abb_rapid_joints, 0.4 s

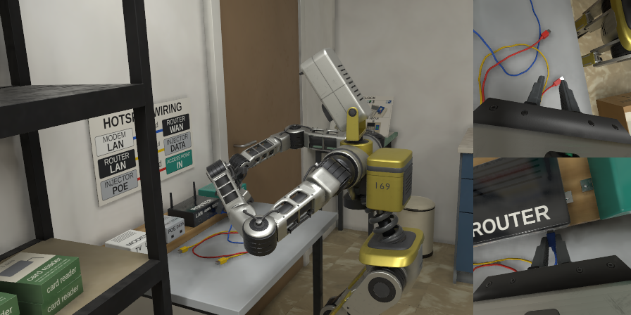R joints 95 3 -104 75 -107 71 78, 549 42 862, 44 0 -90, 0 -100 0, 15. L joints 39 65 -25 119 -69 100 -62, 323 228 926, -19 -49 -85, -93 36 0, 30. Torso joints 332. Base. Camera -400 1509 1476, 49 -84 -23, -87 -50 -5
T_ROB_R: MoveAbsJ [94.9,2.7,-104.2,74.9,-107.4,71.0,77.9], vmax, fine, tool0;
T_ROB_R: g_MoveTo 14.9;
T_ROB_L: MoveAbsJ [38.8,65.1,-25.2,118.8,-69.5,99.8,-61.8], vmax, fine, tool0;
T_ROB_L: g_MoveTo 30.0;
Set_torso [331.7];
Set_base [0.0,0.0,0.0];

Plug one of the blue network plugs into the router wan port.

T_ROB_R: MoveAbsJ [94.4,2.1,-104.2,72.0,-108.0,69.8,76.1], vmax, fine, tool0;
T_ROB_R: g_MoveTo 0.0;
T_ROB_L: MoveAbsJ [38.9,64.8,-25.4,118.4,-69.6,100.0,-61.9], vmax, fine, tool0;
